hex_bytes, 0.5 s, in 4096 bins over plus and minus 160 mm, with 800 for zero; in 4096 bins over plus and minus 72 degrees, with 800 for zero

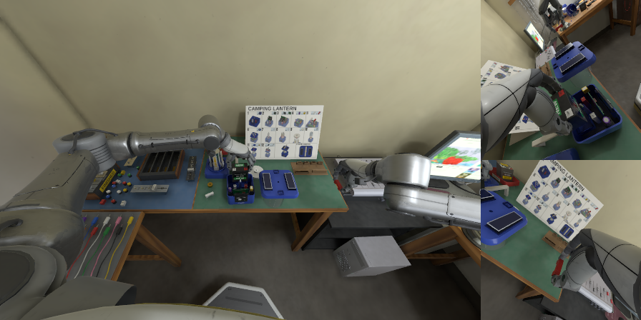R 374 501 356, 0 100 0, -7 0 100, 22, tips 14 24 134, 17 76 136, 7 49 68, -12 47 60. L -3 536 464, -1 100 -1, -100 -1 -7, 64, tips 12 -10 134, 26 -91 135, 7 -91 135, -11 -47 60. Base. Head 8 46. Camera 684, 0 72 69, 100 0 0

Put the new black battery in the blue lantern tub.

800800800800800800ED58008008008008008008008008008008008007F07FD9D880080080085E800800800800800800800800800800800800800800800800800
